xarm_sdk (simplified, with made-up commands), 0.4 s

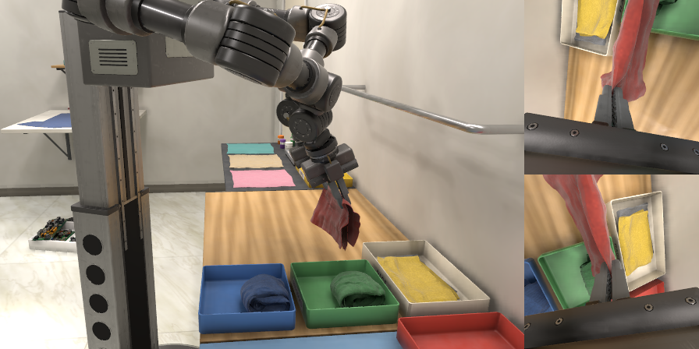R 543 -68 205, 36 24 -90, 83 36 42, 4. L 489 58 204, 43 8 -90, -84 -35 -43, 3. Base. Camera 631 -1024 537, -27 92 -28, 96 28 1
right.set_servo_cartesian([543.1, -67.9, 204.7, 155.0, -3.9, 115.0])
right.set_gripper_position(29)
left.set_servo_cartesian([489.1, 58.0, 204.0, -154.7, -4.6, -69.6])
left.set_gripper_position(25)
base.move(0.0, 0.0, 0.0)

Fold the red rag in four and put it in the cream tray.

right.set_servo_cartesian([543.2, -68.6, 205.2, 155.0, -3.9, 114.9])
right.set_gripper_position(21)
left.set_servo_cartesian([489.2, 57.9, 204.9, -154.7, -4.5, -69.7])
left.set_gripper_position(0)
